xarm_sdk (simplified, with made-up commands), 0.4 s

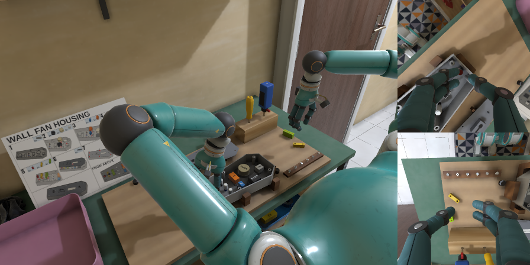R 425 -300 164, 0 1 -100, -3 100 1, 32, tips 0 -25 145, 12 24 147, -12 24 147. L 416 151 112, 4 33 -94, 71 65 26, 16, tips 0 17 146, 12 -16 147, -12 -15 146. Base. Camera -51 397 736, 70 -38 -60, -53 -85 -7
right.set_servo_cartesian([425.4, -299.9, 163.9, 179.7, -0.1, -178.6])
right.set_gripper_position(214)
right.move_thumb(0.0, -24.7, 145.3)
right.move_index(11.5, 23.9, 146.8)
right.move_middle(-11.5, 24.2, 146.6)
left.set_servo_cartesian([416.2, 151.1, 111.7, 164.4, -12.1, 135.5])
left.set_gripper_position(106)
left.move_thumb(0.0, 17.1, 145.6)
left.move_index(11.5, -16.1, 147.0)
left.move_middle(-11.5, -15.3, 146.1)
base.move(0.0, 0.0, 0.0)

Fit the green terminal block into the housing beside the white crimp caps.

right.set_servo_cartesian([477.7, -336.3, 109.4, 178.6, 0.0, -171.6])
right.set_gripper_position(139)
right.move_thumb(0.0, -17.6, 143.3)
right.move_index(11.5, 17.6, 145.2)
right.move_middle(-11.5, 17.8, 145.1)
left.set_servo_cartesian([415.5, 193.5, 133.2, 169.1, -9.9, 121.0])
left.set_gripper_position(112)
left.move_thumb(0.0, 17.4, 145.8)
left.move_middle(-11.5, -16.2, 146.2)
base.move(-0.2, -0.1, 0.0)
